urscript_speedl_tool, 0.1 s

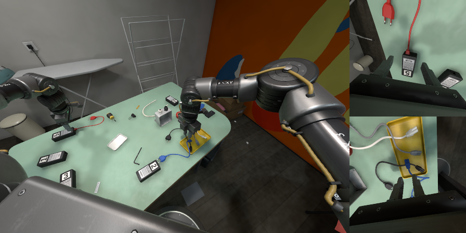R 69 516 367, 1 100 0, 63 -1 -77, 23. L -628 530 454, -28 96 7, 38 18 -91, 74. Base. Head 14 46. Camera 614, 0 72 70, 100 0 0

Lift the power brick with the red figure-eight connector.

speedl(in_tool([0.000, 0.000, 0.000, 0.00, 0.00, 0.00]), a=5) # right
rq_move(201) # right
speedl(in_tool([-0.138, 0.004, 0.070, -0.56, -0.36, -0.21]), a=5) # left
rq_move(84) # left
set_base([0.000, 0.000, 0.00])
set_head([0.00, 0.00])
